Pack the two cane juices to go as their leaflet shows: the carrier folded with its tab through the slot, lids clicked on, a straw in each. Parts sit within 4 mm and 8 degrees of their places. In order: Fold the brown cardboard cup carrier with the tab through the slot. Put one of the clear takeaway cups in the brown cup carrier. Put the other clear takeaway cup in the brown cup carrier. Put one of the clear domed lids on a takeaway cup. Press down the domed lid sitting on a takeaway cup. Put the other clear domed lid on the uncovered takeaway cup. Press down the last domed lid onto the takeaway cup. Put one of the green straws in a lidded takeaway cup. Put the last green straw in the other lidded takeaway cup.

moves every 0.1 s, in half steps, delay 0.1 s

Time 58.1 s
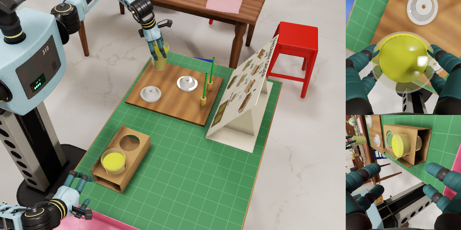C550 R441740372530557576480582446059t519462620i519538620m481538620r481462620e358734359 L492741533529596503510500401067t519542630i519458631m481460631r481540631e428697592

L459490357500522502500
Re500500500 L459490357500522502500e606486427
L459490357498522500500e605482415
L461488360498522500500e599476403
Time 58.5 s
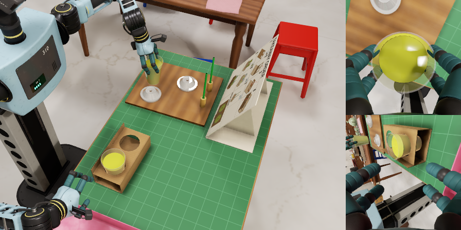C550 R441740372530557576480582446059t519462620i519538620m481538620r481462620e358734359 L487740512528596501499501400067t519542630i519458631m481460631r481540631e446697583

L461488360498522500500
L461488360498522500500
L459490357498522500500
L459490357498522500500
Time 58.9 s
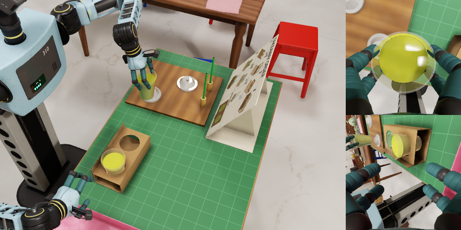C550 R441740372530557576480582446059t519462620i519538620m481538620r481462620e358734359 L480738486528596497486501401067t519542630i519458631m481460631r481540631e462693566

L459492357498522500500
L459492359498522500500
L461494360498522500500
L461496360496522499500
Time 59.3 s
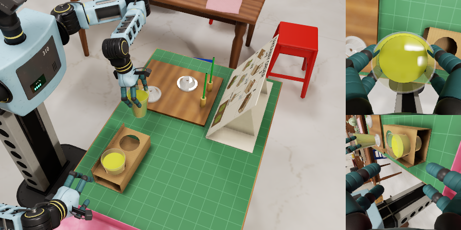C550 R441740372530557576480582446059t519462620i519538620m481538620r481462620e358734359 L474737462527596494474501404067t519542630i519458631m481460631r481540631e472691543

L463506368496522499500
L466516383496520497500e495502389
L474526413496516497500e493504421
L483526444496512497500
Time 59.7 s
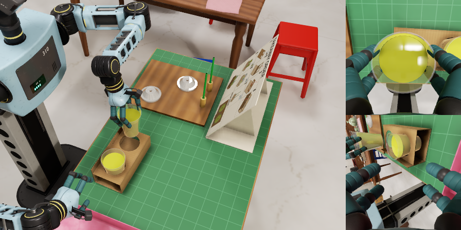C550 R441740372530557576480582446059t519462620i519538620m481538620r481462620e358734359 L468738440527596491463501407067t519542630i519458631m481460631r481540631e473690521

L491520472
hold
hold
hold
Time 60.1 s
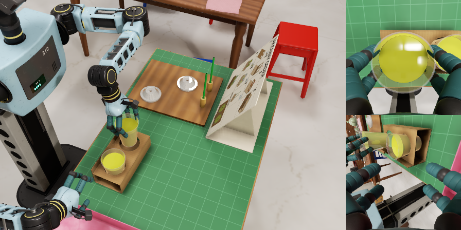C550 R441740372530557576480582446059t519462620i519538620m481538620r481462620e358734359 L467742434527596489459501409067t519542630i519458631m481460631r481540631e472691515

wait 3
L499498504
hold
hold
L499512506
L496528507
L496554507
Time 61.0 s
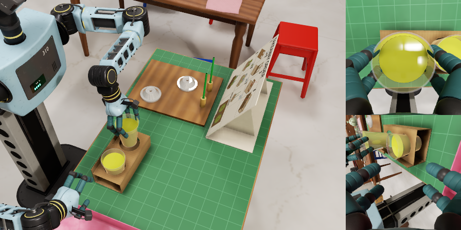C550 R441740372530557576480582446059t519462620i519538620m481538620r481462620e358734359 L467742434527596488459500409067t519542630i519458631m481460631r481540631e473692515

L497570505
L497574504
L497568504
L497550504
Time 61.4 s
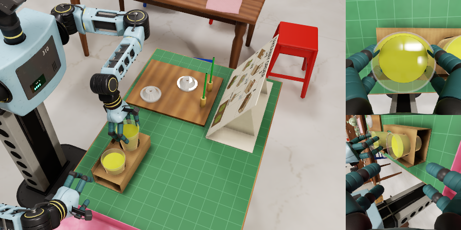C550 R441740372530557576480582446059t519462620i519538620m481538620r481462620e358734359 L467753435527596488459500409067t519542630i519458631m481460631r481540631e473696515

L499534504t499489500i501516499m501516499r501484499
Lt500496500i500506500m500505500r500495500
Lt500501500i500499500m500499500r500501500
L497500504t500503500i500497500m500497500r500503500
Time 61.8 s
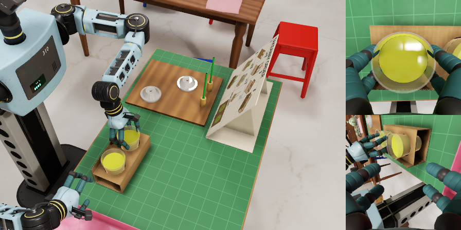C550 R441740372530557576480582446059t519462620i519538620m481538620r481462620e358734359 L467760435527596488459500409068t519542631i519458631m481459631r481541631e473700515

Lt500505500i500495500m500495500r500505500
Lt500509500i500491500m500490500r500510500
Li500493500m500492500r500508500
Lt500503500i500497500m500495500r500505500
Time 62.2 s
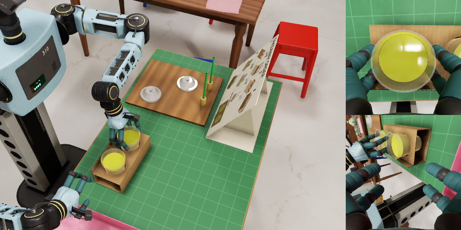C550 R440740372530557576480582446059t519462620i519538620m481538620r481462620e358734359 L467760435527596488459500409079t519548631i519452631m481454631r481546631e473700515

L500498502m500499500r500501500
hold
hold
L500486502
L499470504
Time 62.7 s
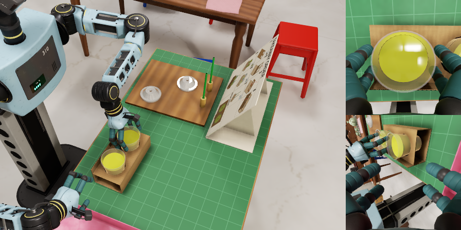C550 R440740372530557576480582446059t519462620i519538620m481538620r481462620e358734359 L467760435527596488459500409086t519551631i519449631m481449631r481551631e473700515

L498446508500500502500
L501428515500496502500t499505501i500495500m500495500r500506500
L507428536497484505500
L515442566496468509500
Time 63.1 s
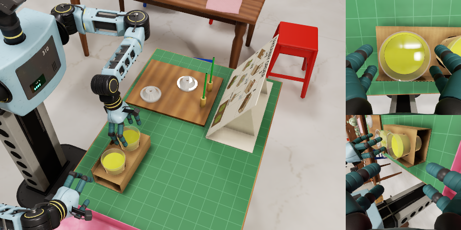C550 R440740372530557576480582446059t519462620i519538620m481538620r481462620e358734359 L467752436526596488460500408091t519554631i519447631m481447631r481553631e473697516

L525470603493448517500t500501500r500502500
L533494631492434521500
L538516648491424523500m500499500
L538530656493420523500
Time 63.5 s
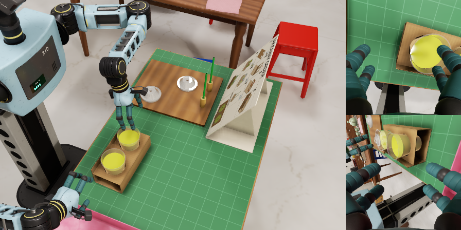C550 R441740372530557576480582446059t519462620i519538620m481538620r481462620e358734359 L471747452521597490488492401095t518556631i519444631m481445631r481556631e474695530

L536542656495416524500
L537550654498416522500e451516635
L535556652500416522500
L536558650502416521500
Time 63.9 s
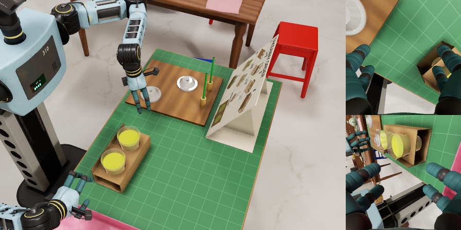C550 R440740372530557576480582446059t519462620i519538620m481538620r481462620e358734359 L477753477512599494535490407095t518556631i519444631m481444631r481556631e468699555

L535556643504418519500
L532554635505424517500
L525544609506440513500
L517532581504456509500
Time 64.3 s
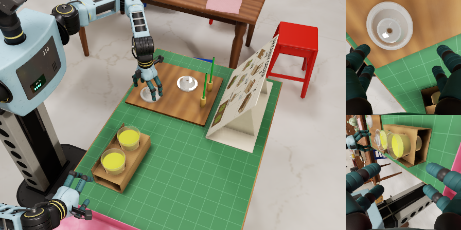C550 R441740372530557576480582446059t519462620i519538620m481538620r481462620e358734359 L483763501502600498573497432095t518556631i519444631m481444631r481556631e457701572

L509518547503474505500
hold
hold
hold
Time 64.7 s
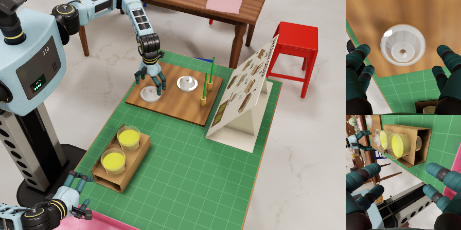C550 R441740372530557576480582446059t519462620i519538620m481538620r481462620e358734359 L484766509499600499583500444095t518556631i519444631m481444631r481556631e452702578

L498498502
hold
L498506502t500498500i500504500m500503500r500497500
L496522499t500496500i500508501m500507501r500493501
L496542499502500498500t500499500i500503500m500502500r500498500
L496558499t500495501i500506501m500507501r500493501
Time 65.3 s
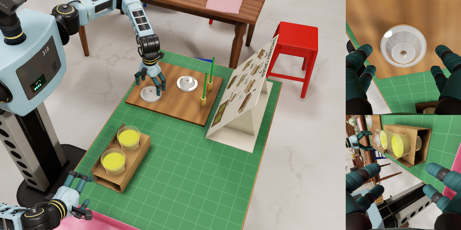C550 R441740372530557576480582446059t519462620i519538620m481538620r481462620e358734359 L484768509499600500583500444088t518554631i519449631m481448632r481553632e452702578

L498560502t500501499i500497499m500498499r500502499
L498548502t500501499
L498530502
Lt500501500
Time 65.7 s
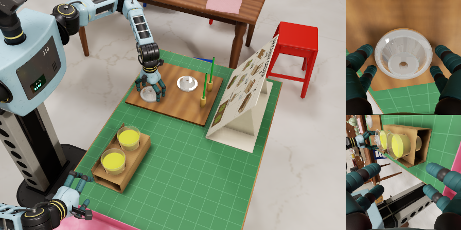C550 R441740372530557576480582446059t519462620i519538620m481538620r481462620e358734359 L484777508500600501583501444089t518554631i519448631m481447631r481553631e453705576

Li500499500m500499500
hold
Lt500494500i500506500m500506500r500494500
Lm500505500
Lt500494500i500506500m500505500
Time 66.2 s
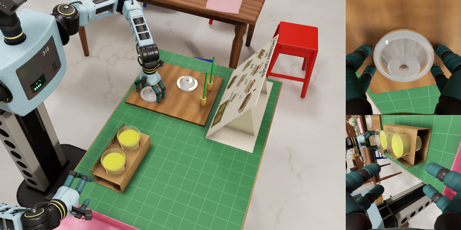C550 R441740372530557576480582446059t519462620i519538620m481538620r481462620e358734359 L484778508500600501583500444089t518553631i519447631m481447631r481553631e453705576

Lt500498500i500501500m500505500r500499500
Lt500497501i500505501m500503501r500496501
Lt500494501i500510501m500508501r500491501
Lm500507501
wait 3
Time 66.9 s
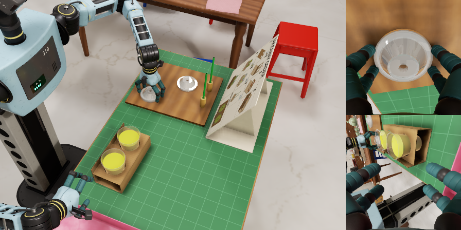C550 R441740372530557576480582446059t519462620i519538620m481538620r481462620e358734359 L484778508500600501583500444078t518547631i519453631m481453631r481547631e453705576

Lm500506500
L498500500
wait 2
L498486500
L497470495
L492446480
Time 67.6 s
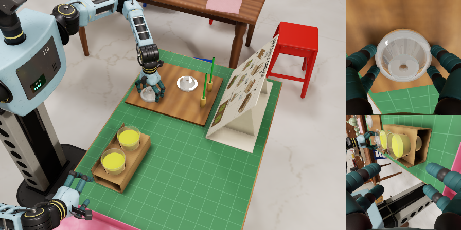C550 R441740372530557576480582446059t519462620i519538620m481538620r481462620e358734359 L484777508500600501583500444076t518546631i519454631m481454631r481547631e453705576

L484432456500498500500e523482478
L475424420500496500500
L467426389500494500500
L459430366502494500500
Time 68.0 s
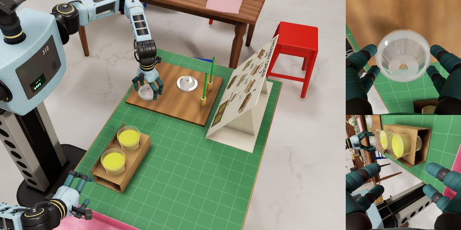C550 R440740372530557576480582446059t519462620i519538620m481538620r481462620e358734359 L481766500501600501583500445075t518546632i519455631m481454631r481546632e456703573

L457432355500492500500
L454434350500492500500e568480365
L454436350498492500500
L452444350498492500500
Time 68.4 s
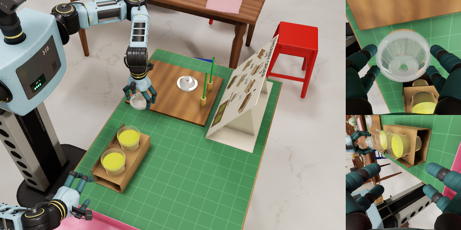C550 R441740372530557576480582446059t519462620i519538620m481538620r481462620e358734359 L475755476501600502586500449075t518546632i519455631m481454631r481546632e468701555

L451454348498492502500
L450468343498492502500
L450480341498494500500
L450486339496494499500
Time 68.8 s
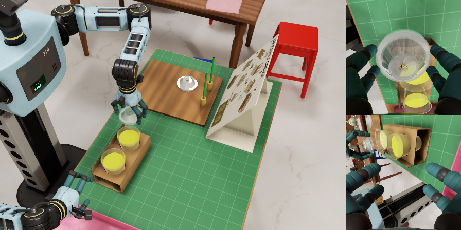C550 R441740372530557576480582446059t519462620i519538620m481538620r481462620e358735359 L468748453500600502588501452075t518546632i519455631m481454631r481546632e474698529

L452490340496492499500
L453490346496492499500
L455492355496492499500
L464492383
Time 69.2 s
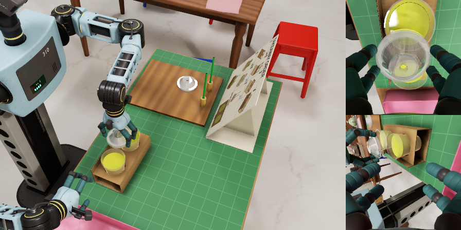C550 R440740372530557576480582446059t519462620i519538620m481538620r481462620e358735359 L460746423499600502590502456075t518546632i519455631m481454631r481546632e469696502

L474494415496496497500
L487496455
hold
L501500496496500499500
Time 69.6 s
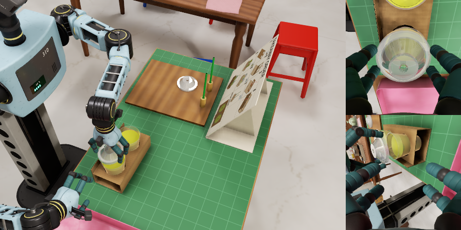C550 R440740372530557576480582446059t519462620i519538620m481538620r481462620e358735359 L455745409500600502591501458075t518546632i519455631m481454631r481546632e460695485

hold
Li500504500r500496500
hold
hold
hold
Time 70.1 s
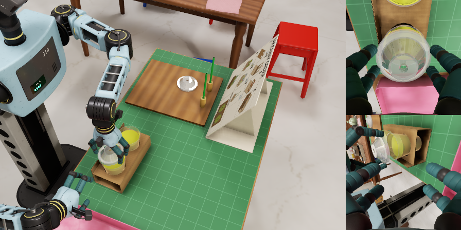C550 R440740372530557576480582446059t519462620i519538620m481538620r481462620e358735359 L455745409500600501591500458075t518546632i519455631m481454631r481546631e459695485

L501498506
hold
hold
hold
hold
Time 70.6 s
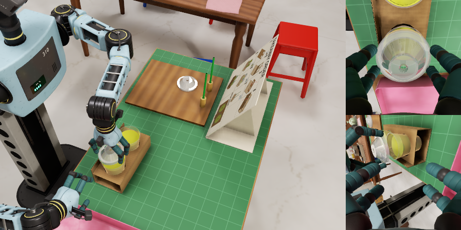C550 R440740372530557576480582446059t519462620i519538620m481538620r481462620e358735359 L456745409500600501591500458075t518546632i519455631m481454631r481546631e460695486

L499514504
L501528504498498500500
L501542504
L501542504
L499534504
